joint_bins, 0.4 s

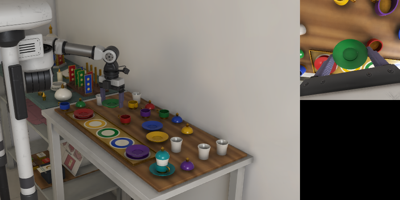R joints -79 96 95 122 88 83 118, 631 132 848, 0 0 -100, 34 -94 0, 91. Torso joints 599. Base. Camera -272 -1380 1555, 55 75 -37, 81 -59 1

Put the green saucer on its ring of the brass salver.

135 131 127 174 131 125 75 196 128 128 128 128
